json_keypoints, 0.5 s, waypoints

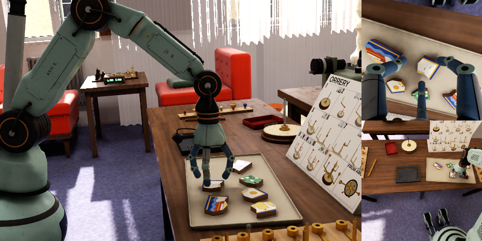R 436 -190 809, -5 -7 -100, 50 86 -8, 70, tips 0 -44 147, 37 22 147, -37 22 147. Base. Camera 81 -1173 1243, 27 93 -25, 95 -29 -6
{"arm": {"points": [441.4, -181.4, 928.1, 413.0, -228.8, 812.4, 458.1, -150.8, 804.7], "thumb": [0.0, -43.5, 146.9], "index": [37.1, 22.0, 146.9], "middle": [-37.4, 21.6, 146.7]}, "base": [0.0, 0.0, 0.000]}

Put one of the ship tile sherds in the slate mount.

{"arm": {"points": [441.4, -182.3, 904.0, 413.1, -229.7, 788.3, 458.1, -151.7, 780.6], "thumb": [0.0, -43.8, 147.0], "index": [37.2, 21.9, 146.8], "middle": [-37.5, 21.5, 146.6]}}
